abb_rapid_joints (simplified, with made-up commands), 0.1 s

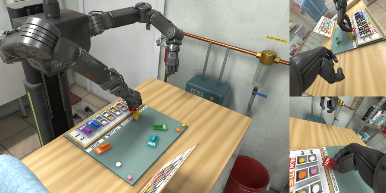R joints 118 11 -137 110 53 -13 93, 448 66 76, -18 18 -97, 72 70 0, 7, tips 12 29 104, 20 48 105, 5 50 105, -9 36 47, -18 35 42. L joints 115 78 -120 106 118 -54 -44, 469 316 131, 0 0 -100, -50 87 0, 10, tips 15 -24 91, 15 -55 92, 5 -36 62, -8 -34 55, -18 -33 50. Torso joints 697. Base. Camera 967 -589 699, -47 68 -57, 80 60 5
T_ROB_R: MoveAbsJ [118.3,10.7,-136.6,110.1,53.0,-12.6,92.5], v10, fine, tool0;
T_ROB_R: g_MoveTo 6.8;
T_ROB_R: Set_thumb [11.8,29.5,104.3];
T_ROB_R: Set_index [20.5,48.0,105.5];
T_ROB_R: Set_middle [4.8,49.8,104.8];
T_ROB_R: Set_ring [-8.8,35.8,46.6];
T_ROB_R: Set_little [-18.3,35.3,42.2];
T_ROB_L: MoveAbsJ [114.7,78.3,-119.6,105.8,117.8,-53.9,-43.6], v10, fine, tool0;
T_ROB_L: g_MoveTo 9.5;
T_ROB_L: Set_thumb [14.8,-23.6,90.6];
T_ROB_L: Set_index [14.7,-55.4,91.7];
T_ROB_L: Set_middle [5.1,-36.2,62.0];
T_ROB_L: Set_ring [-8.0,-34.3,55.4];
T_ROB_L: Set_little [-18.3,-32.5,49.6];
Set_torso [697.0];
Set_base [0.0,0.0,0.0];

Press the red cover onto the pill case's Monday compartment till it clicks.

T_ROB_R: MoveAbsJ [124.5,-1.8,-145.4,105.0,53.2,10.1,87.0], v500, fine, tool0;
T_ROB_R: g_MoveTo 0.0;
T_ROB_R: Set_thumb [14.3,46.8,98.1];
T_ROB_R: Set_index [18.2,38.0,101.5];
T_ROB_R: Set_middle [4.3,42.8,101.9];
T_ROB_R: Set_ring [-9.0,36.0,46.3];
T_ROB_R: Set_little [-18.0,35.2,42.2];
T_ROB_L: MoveAbsJ [114.7,78.3,-119.6,105.8,117.8,-53.8,-43.6], v10, fine, tool0;
T_ROB_L: Set_thumb [14.9,-23.1,90.7];
T_ROB_L: Set_index [15.2,-54.7,91.6];
T_ROB_L: Set_middle [5.2,-36.3,61.6];
T_ROB_L: Set_ring [-8.0,-34.4,54.9];
T_ROB_L: Set_little [-18.2,-32.5,49.7];
Set_base [-0.1,0.0,0.0];
